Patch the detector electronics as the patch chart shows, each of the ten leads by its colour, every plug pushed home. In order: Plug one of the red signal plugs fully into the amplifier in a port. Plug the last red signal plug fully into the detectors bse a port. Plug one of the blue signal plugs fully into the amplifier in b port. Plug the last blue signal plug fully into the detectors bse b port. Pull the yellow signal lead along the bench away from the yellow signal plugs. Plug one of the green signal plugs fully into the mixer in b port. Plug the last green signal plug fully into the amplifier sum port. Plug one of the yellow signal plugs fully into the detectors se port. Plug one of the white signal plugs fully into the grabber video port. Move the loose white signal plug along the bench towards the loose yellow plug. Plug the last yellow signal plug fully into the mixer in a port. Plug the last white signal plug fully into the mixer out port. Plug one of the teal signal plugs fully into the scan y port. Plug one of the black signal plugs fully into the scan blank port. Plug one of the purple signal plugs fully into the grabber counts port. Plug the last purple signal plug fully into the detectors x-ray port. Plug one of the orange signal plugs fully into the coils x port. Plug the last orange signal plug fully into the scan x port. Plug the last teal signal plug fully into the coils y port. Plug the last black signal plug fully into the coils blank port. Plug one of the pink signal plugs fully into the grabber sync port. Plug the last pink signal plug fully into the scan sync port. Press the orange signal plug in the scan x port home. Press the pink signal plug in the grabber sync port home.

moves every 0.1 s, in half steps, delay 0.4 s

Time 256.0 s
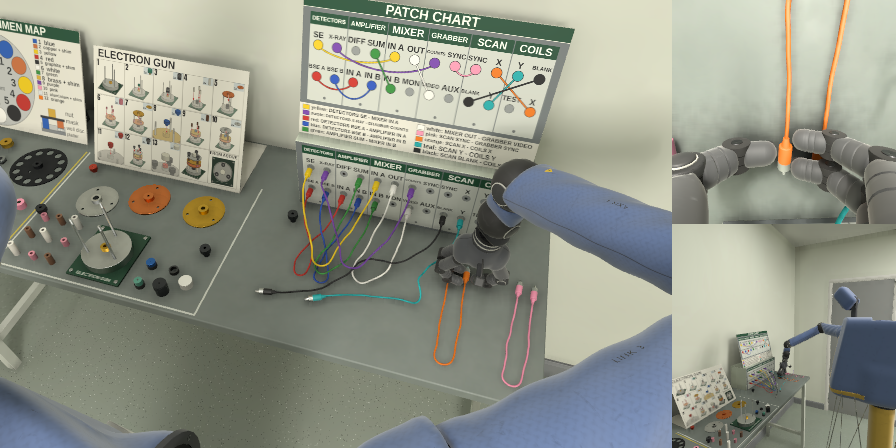C549 R568747423498598519404493529014t500481658i515517660m485518660e611614318

Ri500496501m500495500
Rt500503500i500496500m500499500
Rt500498500i500495500
Ri500498500m500500499
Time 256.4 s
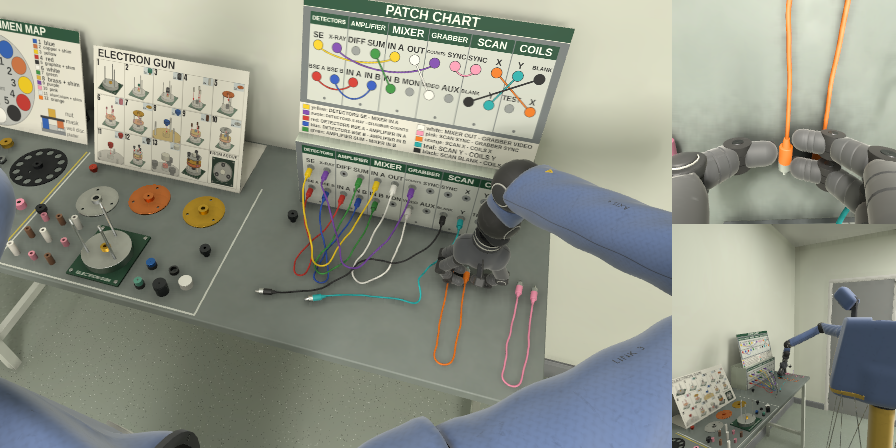C549 R568747423498598519405493529008t500485658i515515660m485515660e611614318

Rt500501499i500499499m500497499
Rt500504499i500499499m500497499
Rm500497499
Rt500504498m500496498
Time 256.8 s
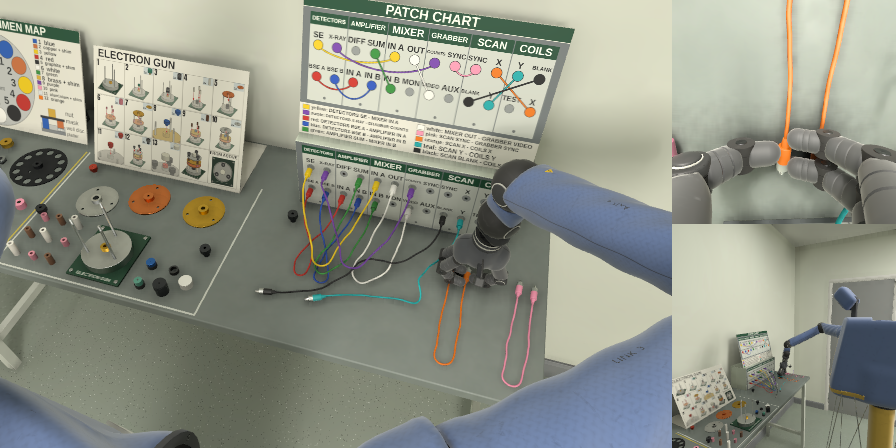C549 R568747423498598519405493529006t500484659i515512660m485514660e611614318

Rt500504498i500497499
Rt500505497i500497498m500495498
hold
hold
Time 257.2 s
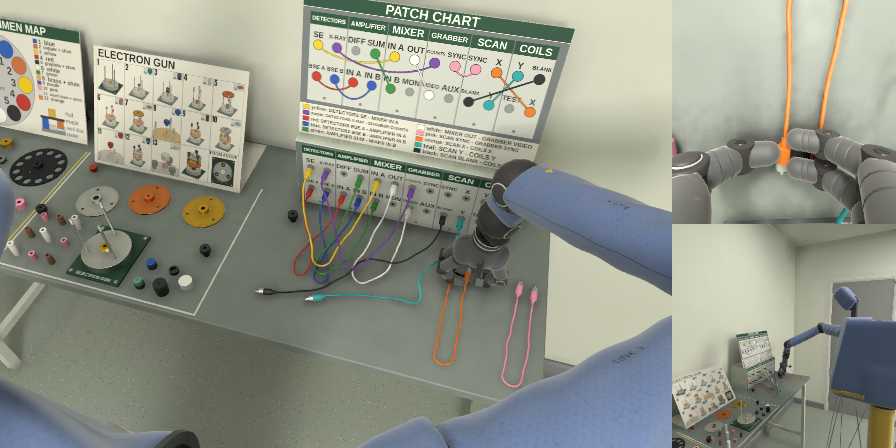C549 R568747423498598519404493529006t500485659i515512660m485514660e611614318

hold
R496492495
R495482492
R493468489
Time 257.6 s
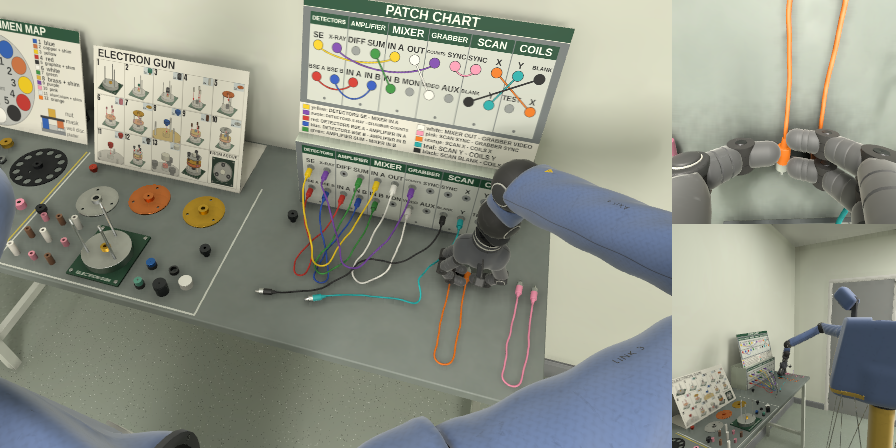C549 R568747423498598519405493529005t500485658i515511659m485514660e611614318

R492454483e505480484
R491436473e509468470
R488420467
R487408461
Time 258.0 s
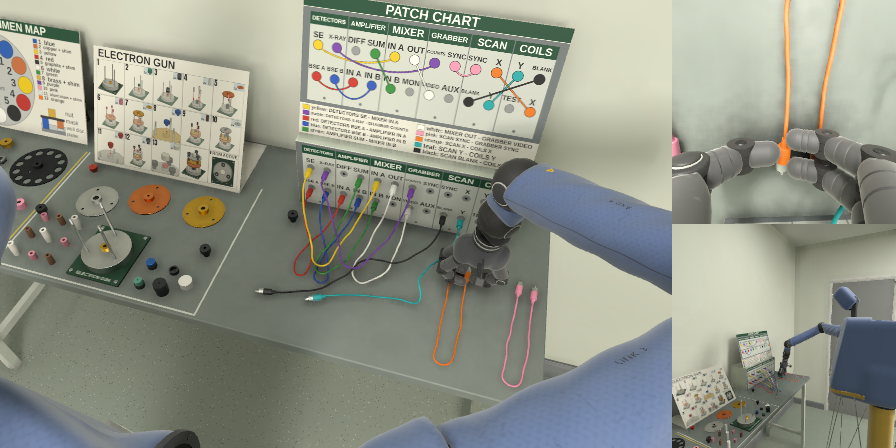C549 R568745422498598519405493529005t500485658i515511659m485514660e611614317

R486396463
R485392467498500499500e506456464
R486390477497500498500
R489390495
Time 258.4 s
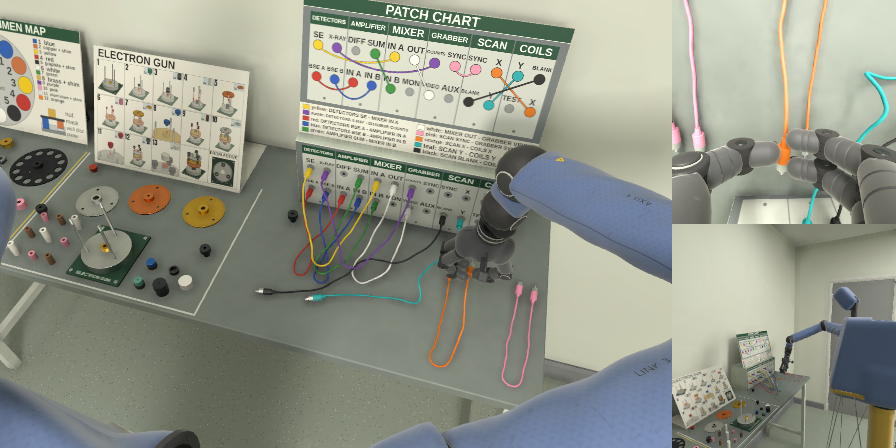C549 R566732416499598519404493529005t500485658i515511659m485514660e613608311

R492390514497498498500
R495396535e481450526
R496402552498500496500e473442544
R497410569498500496500e462426557
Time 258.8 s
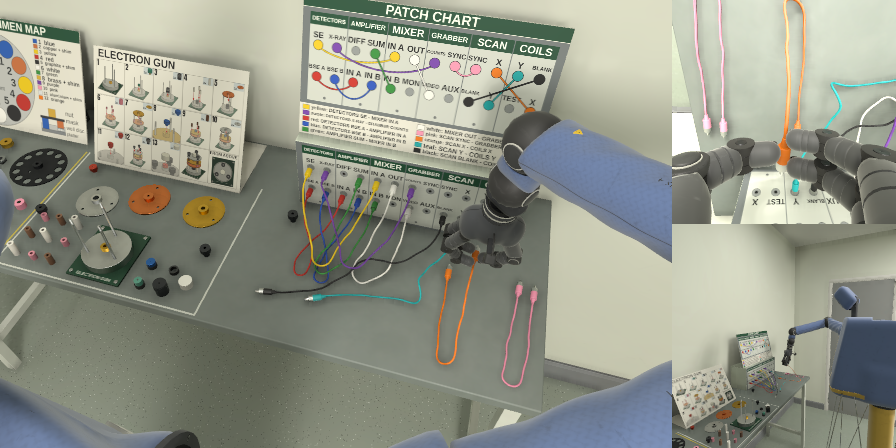C549 R564710410499598519404494529005t500485658i515511659m485514660e615599303

R500416575e458428561
R502416577498500496500e460442557
R502414569e456438552
R501406562499500497500e452428543
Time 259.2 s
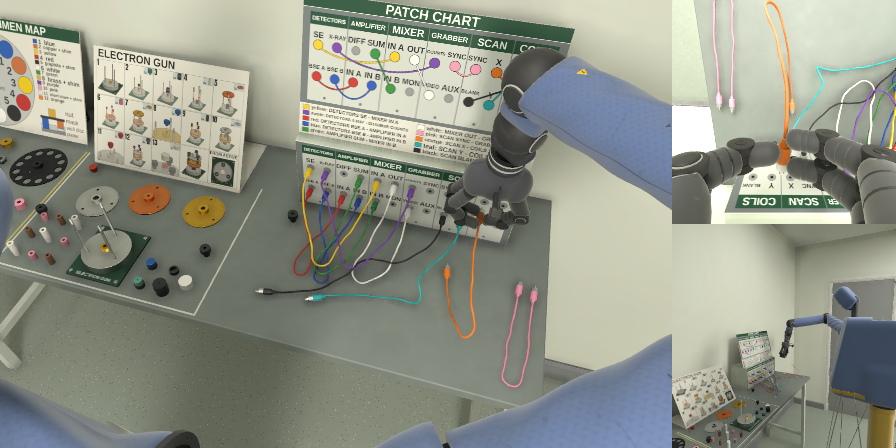C549 R563687421501598518404496528005t500485658i515511659m485514660e609584309

R502398550500500496500e454430533
R499394535e460440522
R497392524500500496500e455426512
R497404512e459432505
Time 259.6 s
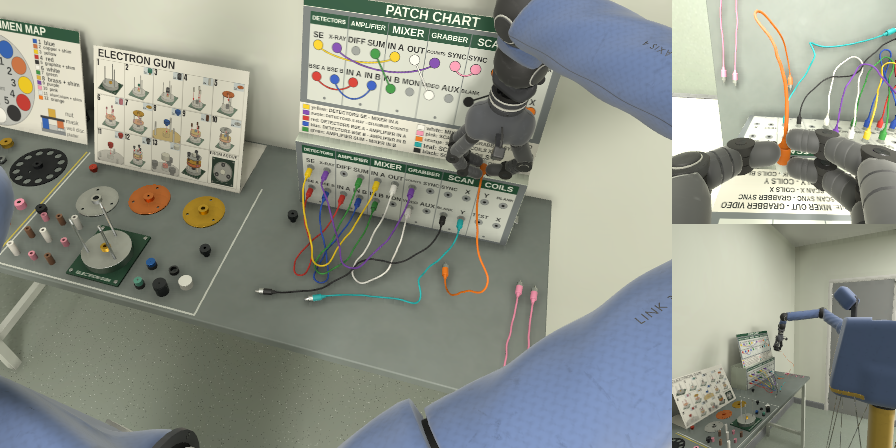C549 R564672434502599517404497528005t500485658i515511659m485514660e602574318

R497424505499498497500e472456504
R497458501e488484504
R497484501e494496506
hold
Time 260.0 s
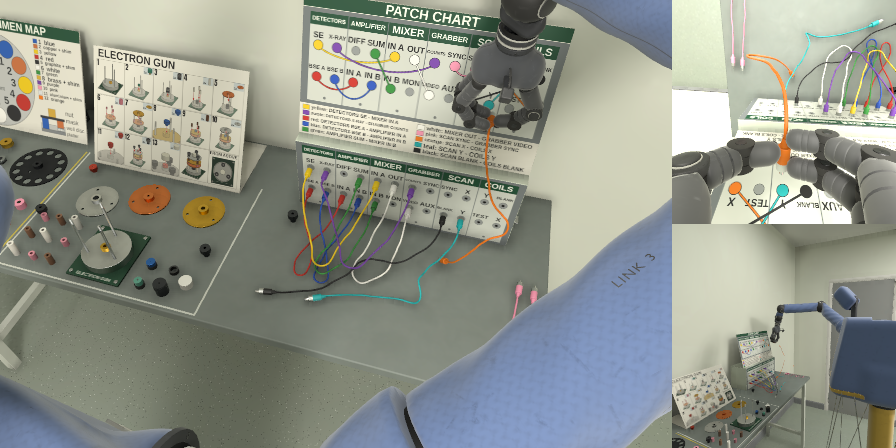C549 R565651442504598517404499528005t500485658i515511659m485514660e593558322

hold
hold
hold
R495494497
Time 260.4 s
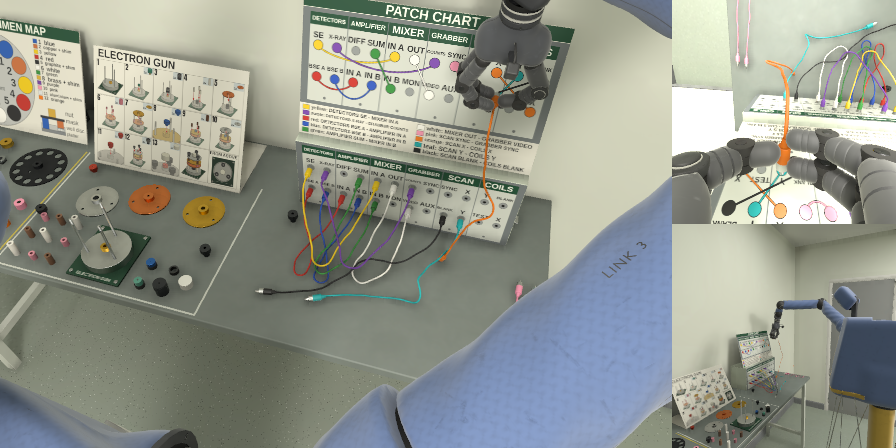C549 R565644442505599517404500527005t500485658i515511659m485514660e589552322

hold
hold
hold
R490464494e483468494
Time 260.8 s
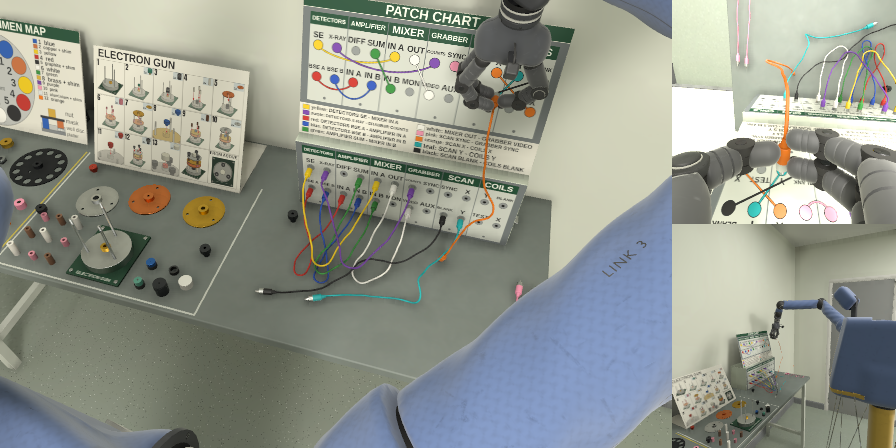C549 R565644442505599517404500527005t500485658i515511659m485514660e588551322

R482430487e471446486
R472414480e473450483
R467432477e484472488
R462450474e485472486
R458468469e479462480
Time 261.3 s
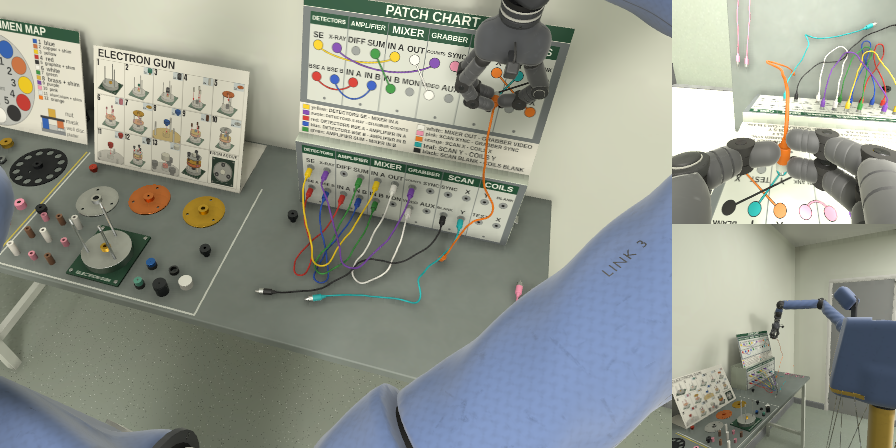C549 R564639442505599516404500527005t500485658i515511659m485514660e585545320

R448482463e485468479
R439490458e496484481
R432494451e504494482
R425496446e506496483
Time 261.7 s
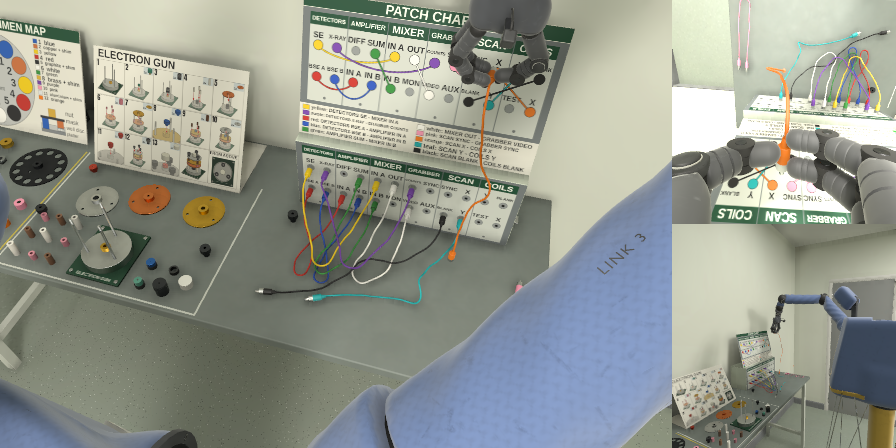C549 R557627437505598517404500527005t500485658i515511659m485514660e581537315

R418498439e505496484
R413498436e502496485
R415496440e498494487
R420498443e498494492
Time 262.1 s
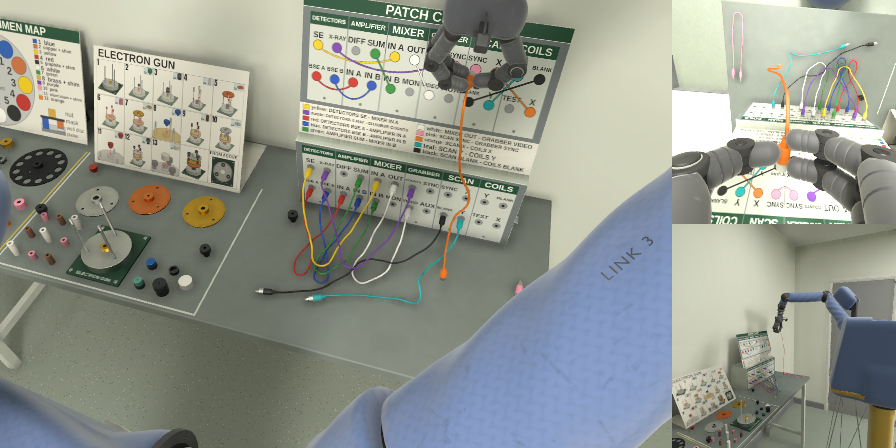C549 R547625429505598517404500527005t500485658i515511659m485514660e581534311

R427498450e499494494
R434500454e498496496
R444508461
R451520465
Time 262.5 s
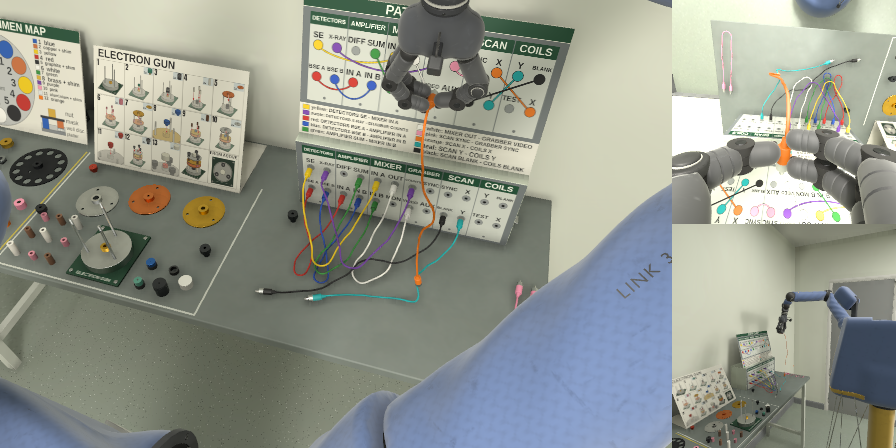C549 R528625415505598517404500527005t500485658i515511659m485514660e580531307

R459532472
R465544476
R474556481e510520518
R483564485
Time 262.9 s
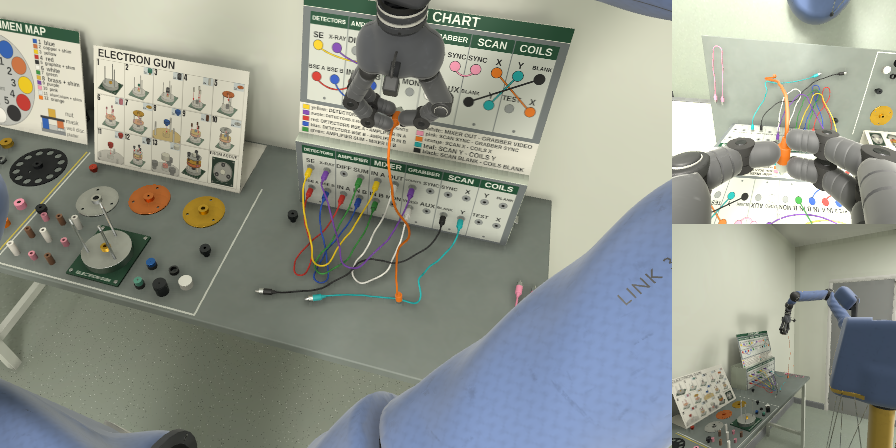C549 R517626407505598517404500527005t500485658i515511659m485514660e579530306

R511564483
R543564477
R564568474e557556469
R570574471e557558465
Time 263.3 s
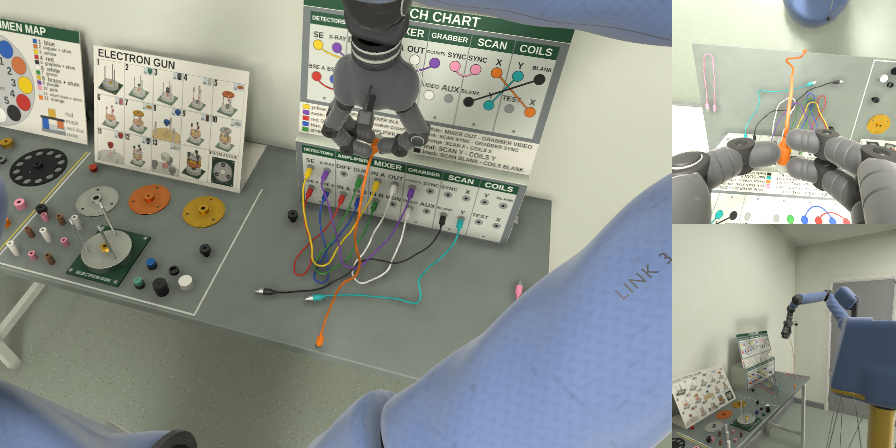C549 R509638402505599517404500527005t500485658i515511659m485514660e580533311

R568576470e564576469
R567578471
R569580477
R571580485
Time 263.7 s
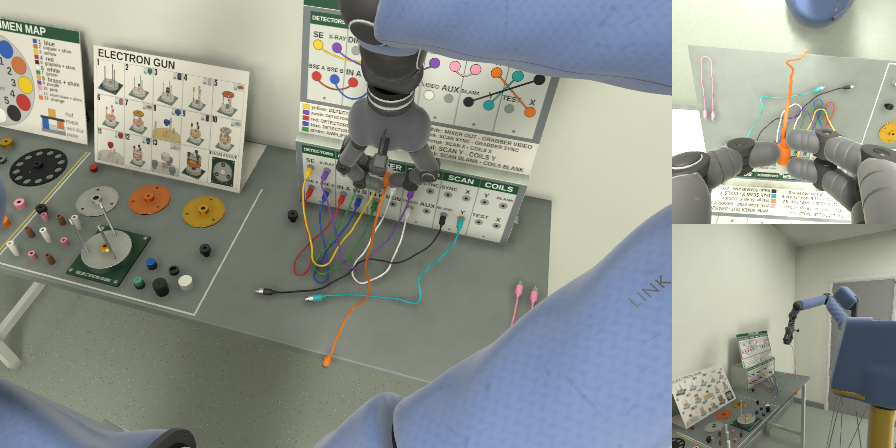C549 R519652398504599516404500527005t500485658i515511659m485514660e590543306

R570578497e540566473
R572580505e534562479
R570578516e530560486
R572578521e527558491
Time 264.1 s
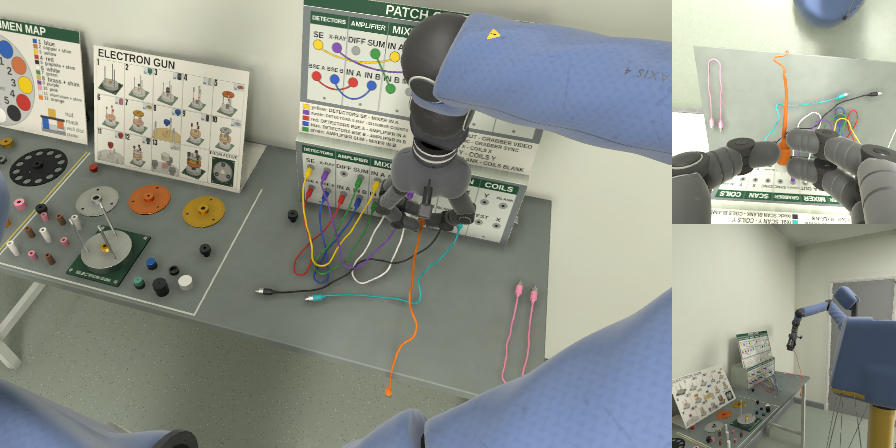C549 R534670393504599516404499527005t500485658i515511659m485514660e602559300

R570578524e521554497
R568576531e518550502
R562572544e511544516
R556566558e502536534
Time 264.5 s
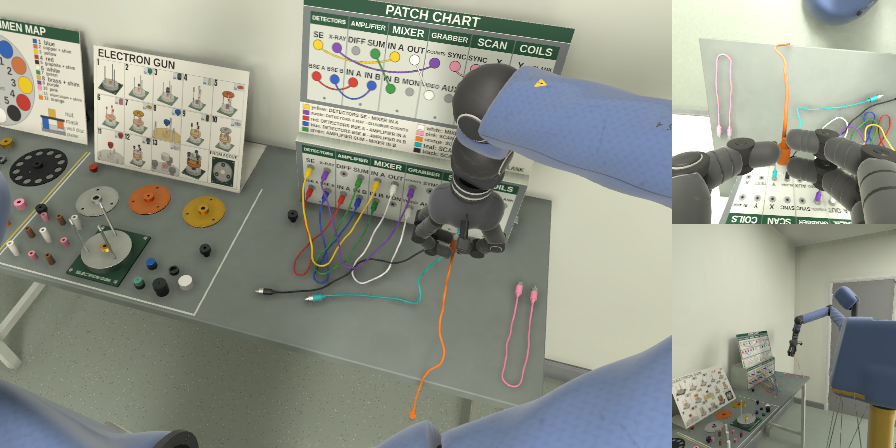C549 R548685394504599516404499527005t500485658i515511659m485514660e607568298

R548560575e493530552
R539552585e487528567
R531546594e480524577
R529544598e476524580
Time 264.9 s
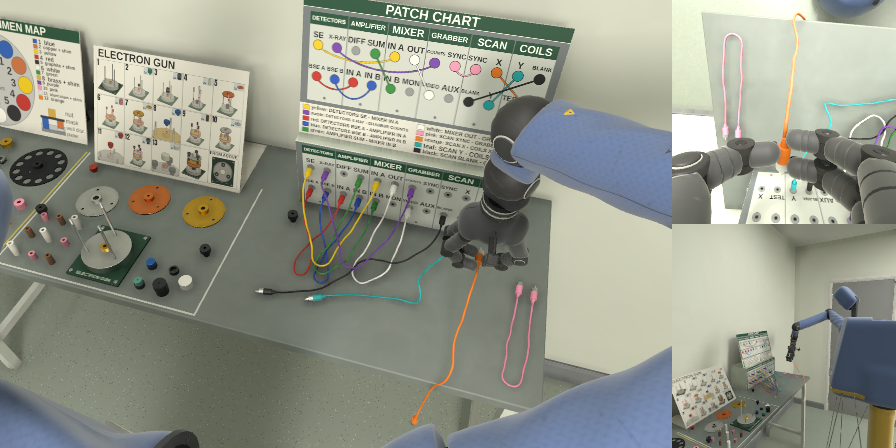C549 R563702401504599516404500527005t500485658i515511659m485514661e610578300

R532552593e475532578
R534556582
R531554564e493560545
R525546546e505576526
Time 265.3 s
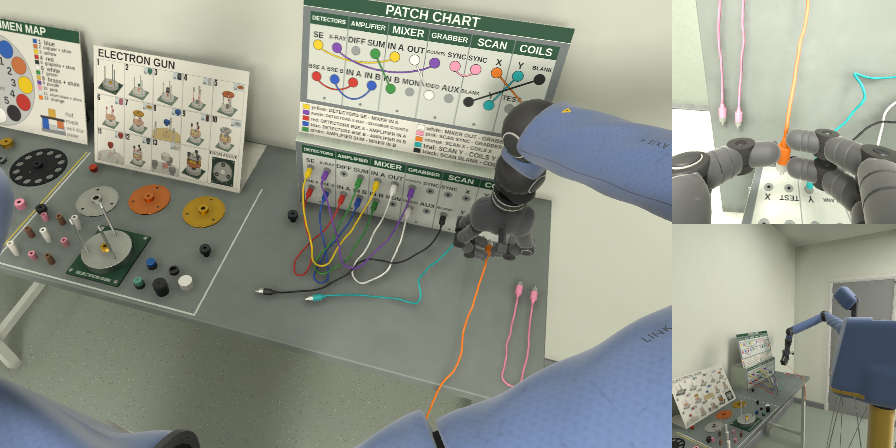C549 R573716420504599515404500527005t500485658i515511659m485514661e606584318

R518536528e512574507
R514524516e510562504
R505510508e505540503
Re502516501
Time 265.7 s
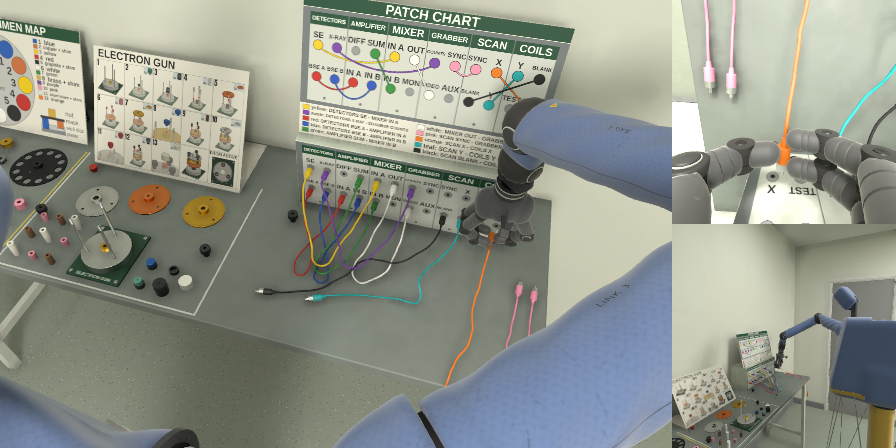C549 R580727435504599515404500527005t500485658i515511659m485514661e603591328

hold
hold
hold
R498498499
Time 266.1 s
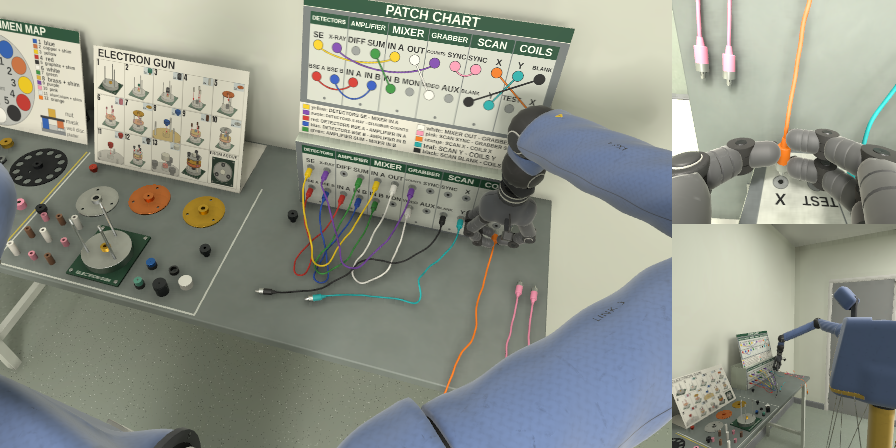C549 R583733439505599516404500527005t500485658i515511659m485514661e604602329

R500498500
R500498500
hold
hold
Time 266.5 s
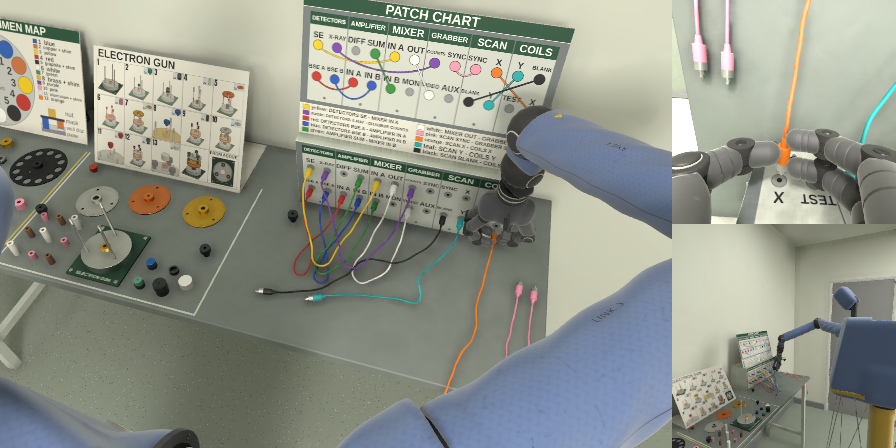C549 R583733439505599517404500527005t500485658i515511659m485514661e604602329

hold
hold
hold
R501496506500498500500
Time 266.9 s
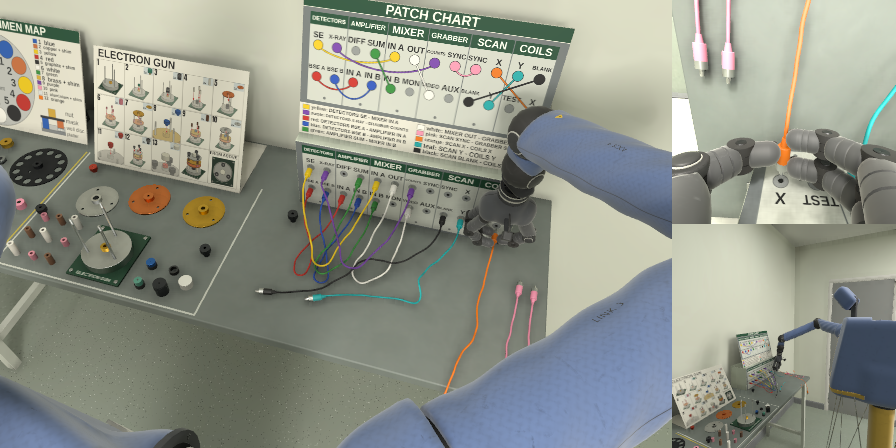C549 R584734439505599516404500527005t500485658i515511659m485514661e604602329

R502496513500496500500
R502496515
R502496513500498500500
R503494511
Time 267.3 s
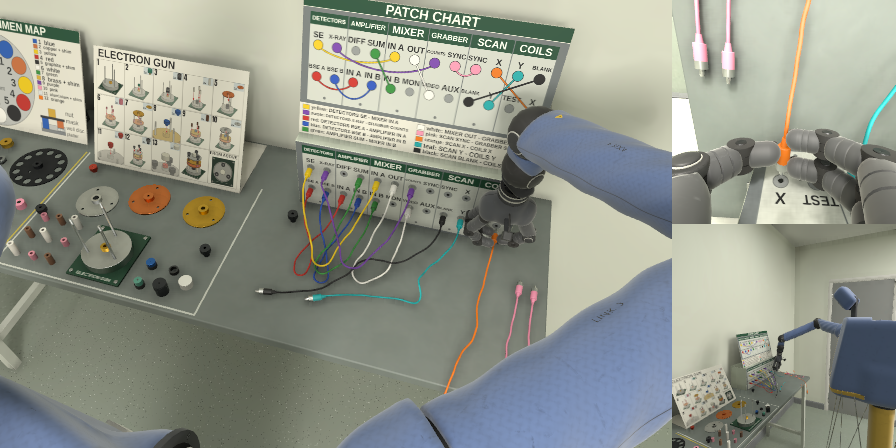C549 R584734439505599516404500527005t500485658i515511659m485514661e604602329

R503492511
R502492513
R500492512
R500494512
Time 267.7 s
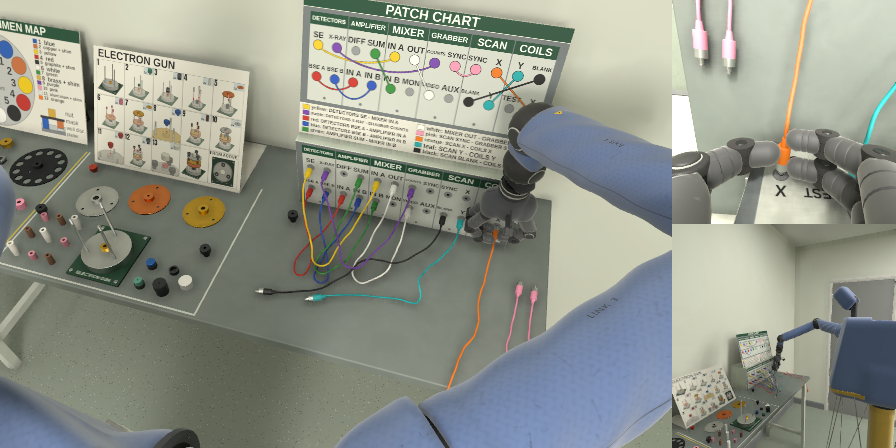C549 R585734442504599516403500525005t500485658i515511659m485514660e603603331

R500494512
hold
hold
hold
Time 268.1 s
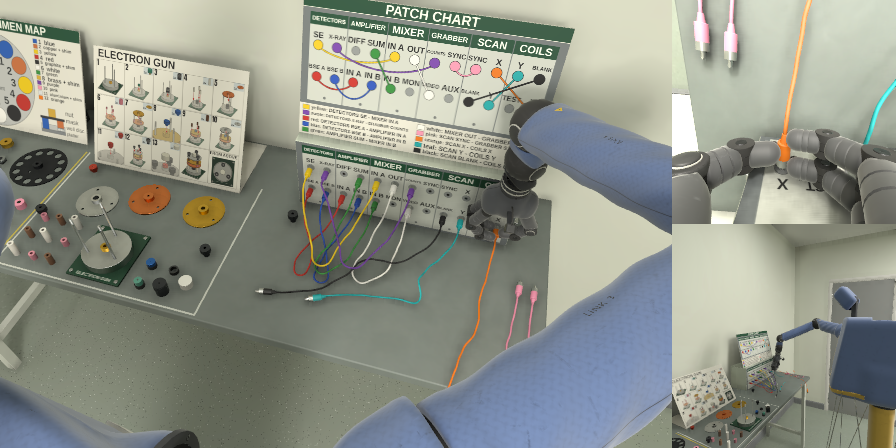C549 R585733444504599516403500525006t500485658i515511659m485514661e603603332

R499492506t500504498i500497499m500496498
R498492503t500502499i500499500m500498499
R497494498502504501500t500499500i500501500m500501500
R493494489502506504500t500498500i500502500m500502500
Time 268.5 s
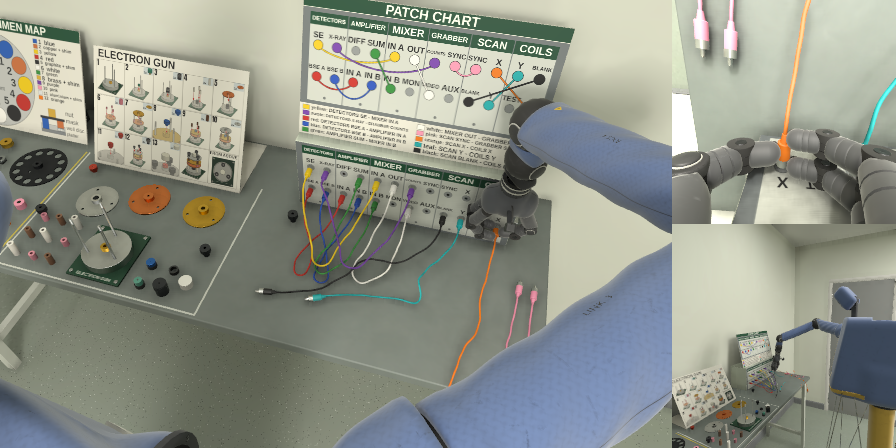C549 R585733444504599516403500525006t500485658i515511659m485514661e602603333

R490494478502506504500t500496500i500504500m500504500
R486496470502504504500i500504500
R483498478i500504501
R484500492
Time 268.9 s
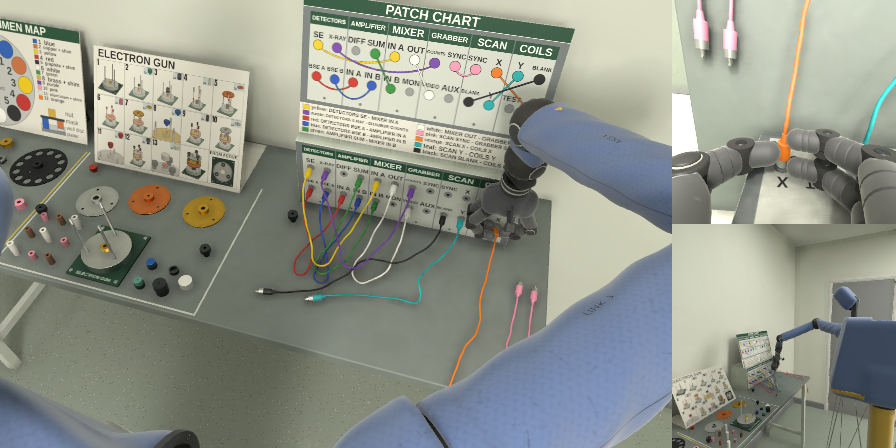C549 R585733444504599517404499526006t500485658i515512659m485514661e603603331

R491500506m500500499e492502516
R497498512e492502516
R500496514e492504516
R500492514e493506515
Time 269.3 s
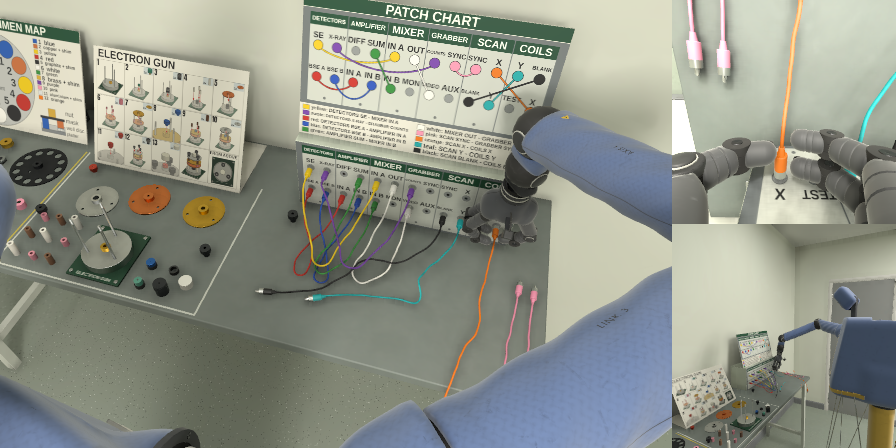C549 R582733440502598518404497528014t500481658i515516660m485518661e605604327

R499492516e493504515
R498492518502500501500t500501500e493504515
hold
Rt500501500
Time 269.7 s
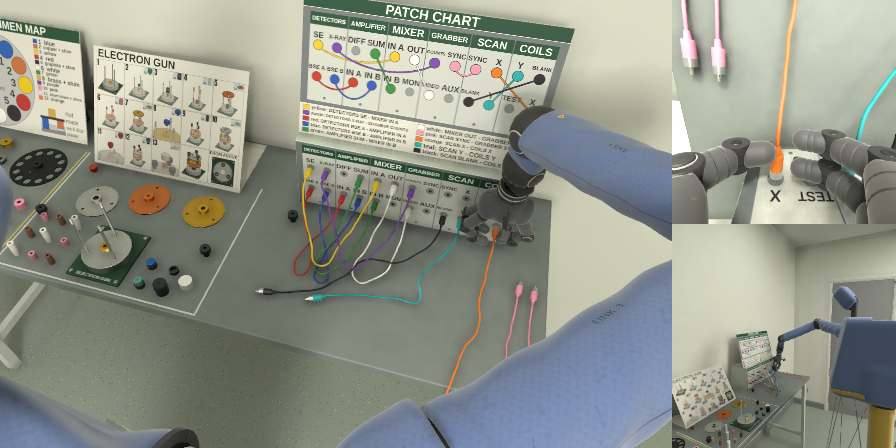C549 R583734441502599517404497529015t500480659i515517660m485517660e604604329

Rt500502500
hold
Rt500502501
hold
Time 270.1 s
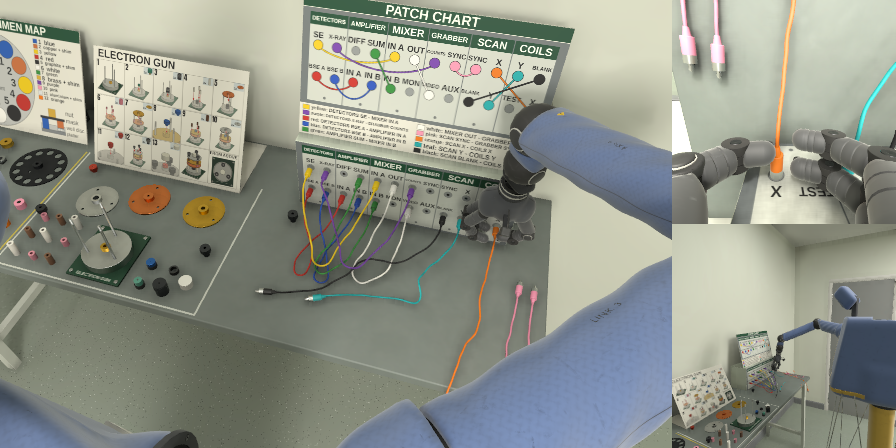C549 R583733442501599517405496529015t500480658i515517660m485517660e604603330

hold
hold
hold
hold
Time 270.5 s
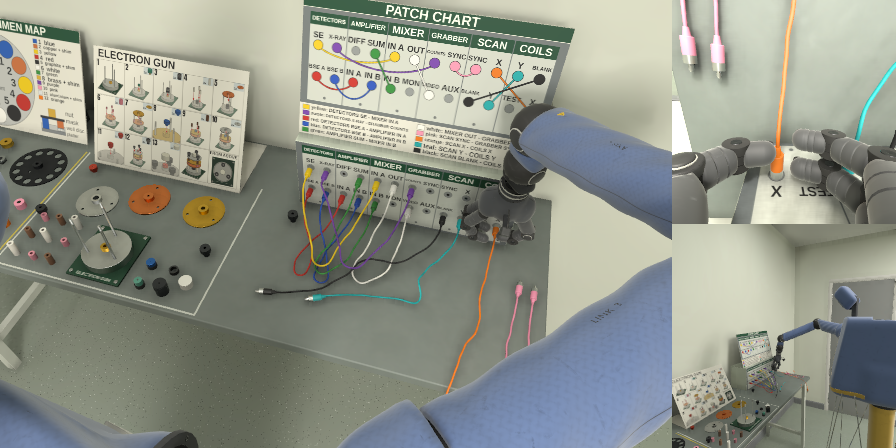C549 R583733442502599517405496530014t500481658i515517660m485517660e604603330

hold
hold
hold
R498492496
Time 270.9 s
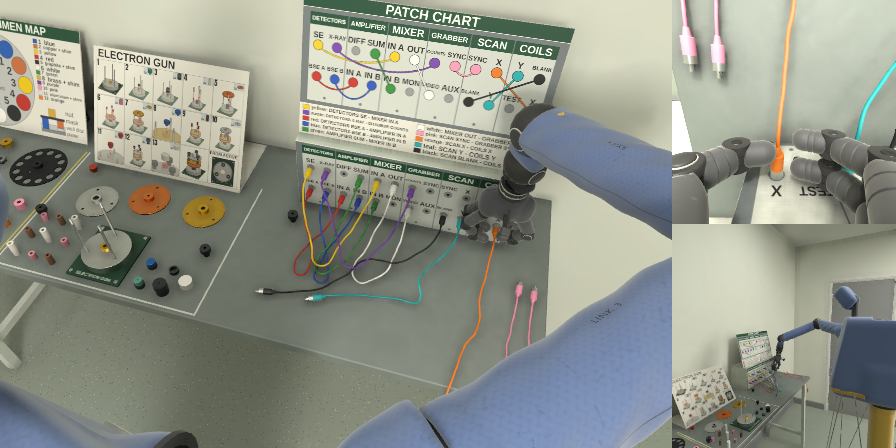C549 R583733442502599517405496530014t500481659i515517660m485517660e604603330

R497488482
R499470476
R498452477t500500499
R497456479t500499499
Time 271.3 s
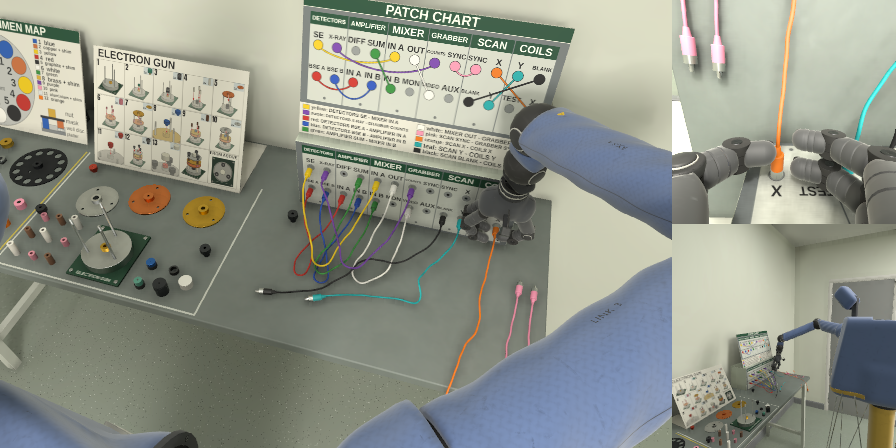C549 R583733442502598517405496530014t500481659i515517660m485517660e604603329

R493478477500498500500
R491488469498482499500t500499500e506492483
R490484459499464497500e511484467
R487480452499452497500
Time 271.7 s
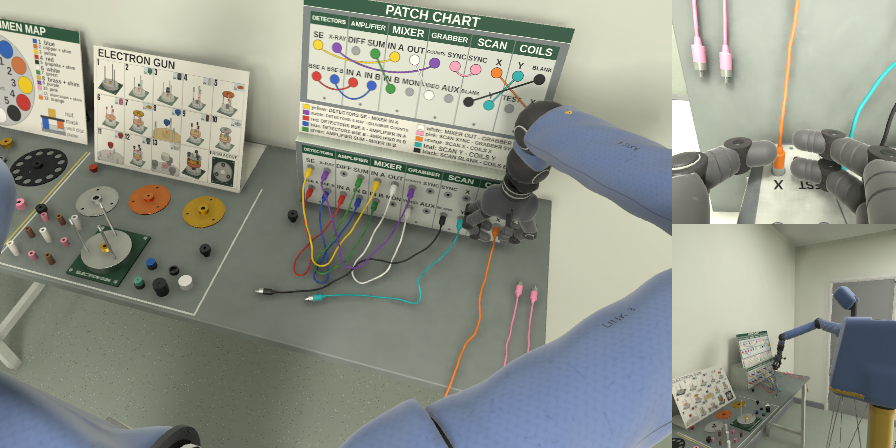C549 R583727438501598518404496529013t500482659i515517660m485517660e607600323

R485482448499446497500
R484486450499442497500e519516458
R483486452500440496500e518520459
R484490450499438494500e513506464
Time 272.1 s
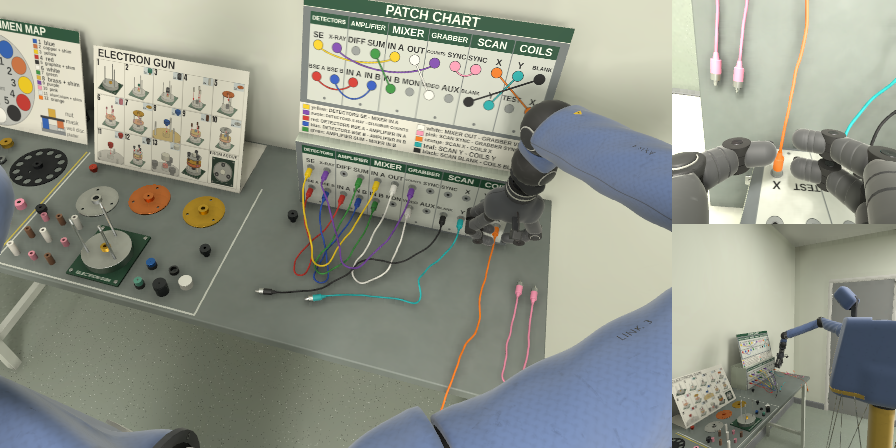C549 R582725432500598518401497517014t500481658i515517660m485517660e609598319

R482490453498436496500
R479492454498434496500
R477494453498432496500e509508478
R478498451500430496500e510522476
